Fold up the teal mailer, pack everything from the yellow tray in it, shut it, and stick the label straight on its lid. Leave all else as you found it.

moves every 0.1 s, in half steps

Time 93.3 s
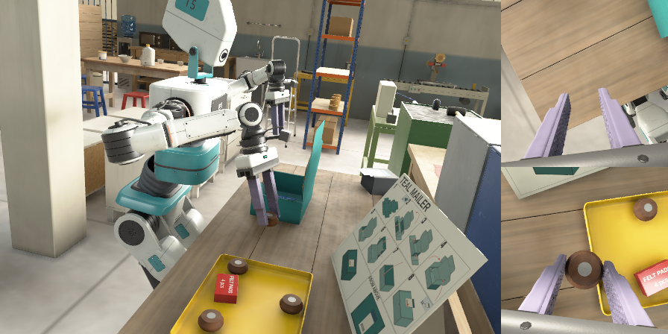C519 R525619481529594480446499416051e435575476 L541608669514599491447500415040e504566740

R496478636506486505500e554490494 Le499500498
R498480635506486505500e569486499
R508484635503488505500e588480501
R519494635504488502500
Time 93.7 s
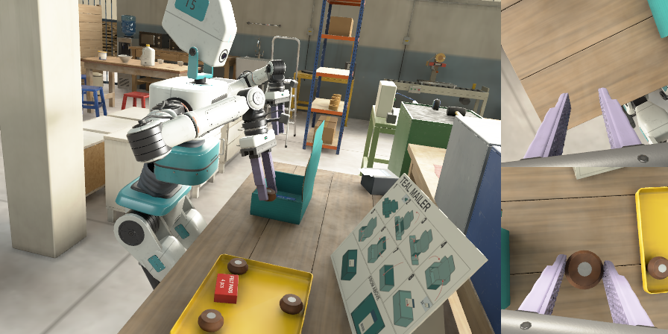C519 R525614510528595485455499411051e450572476 L541608669514599491447500415040e504567740

R534500632502490499500
R545508629499492496500
R551510628498492494500
R554510625500492493500e625480562
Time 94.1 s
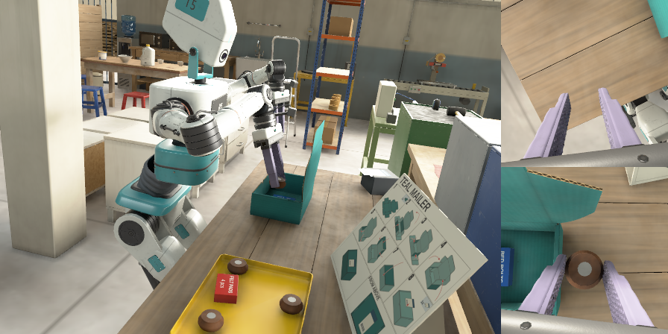C519 R534615539531594485460499408051e479568484 L541608669514599492447500415040e504567740

R553512624500492493500e616482573
R553512624500492493500e608484586
R554512625500492493500
R556510624500492493500
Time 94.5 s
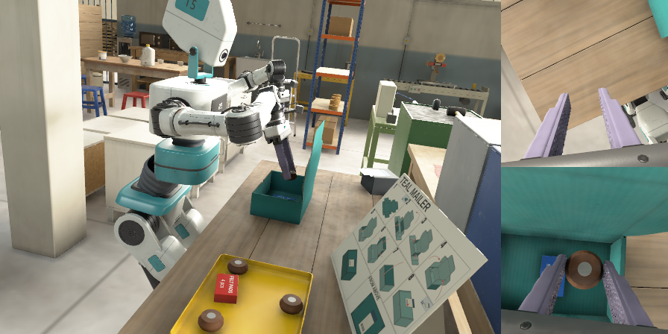C519 R545617566536592486465499406051e503564503 L541608669514599492447500415040e504566740

R554512625500492493500
R553516619500494493500
R542538597500494493500
R531564566
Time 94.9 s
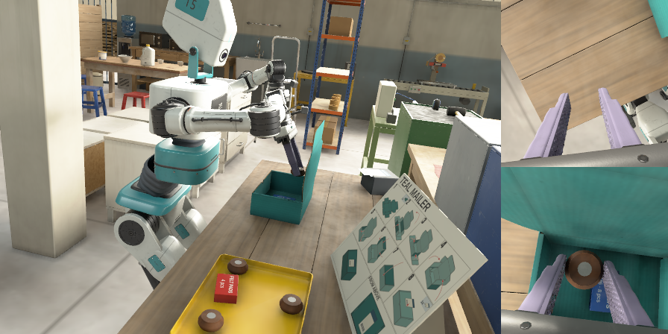C519 R557624592541590486470499405051e517565526 L541608669514599491447500415040e504566740

R518584534502498496500
R508590512
R503578501502498499500
R501560497
